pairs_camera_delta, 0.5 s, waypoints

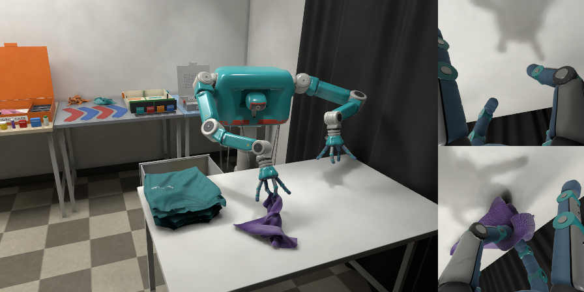R 231 214 1374, 20 96 -18, 32 -24 -92, 5, tips 0 -8 120, 81 0 120, 0 10 120, -75 0 122. L 590 72 1627, 9 99 7, 64 -11 76, 56, tips 0 35 123, 94 0 111, 0 -35 123, -93 0 112. Base. Camera 1615, 3 -92 -39

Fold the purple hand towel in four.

R: position x=+8 y=-75 z=-8 rotation rx=+0.7 ry=+0.4 rz=+0.0 grip=-5 thumb thumb_x=+0 thumb_y=+15 thumb_z=-11 index index_x=+4 index_y=+0 index_z=-2 middle middle_x=+0 middle_y=-26 middle_z=-20 ring ring_x=+0 ring_y=+0 ring_z=+0 | L: position x=+0 y=+0 z=+0 grip=+1 thumb thumb_x=+0 thumb_y=+0 thumb_z=+0 index index_x=+3 index_y=+0 index_z=-3 middle middle_x=+0 middle_y=+0 middle_z=+0 ring ring_x=-3 ring_y=+0 ring_z=-3 | base forward=+0 left=+0 turn_left=+0.0
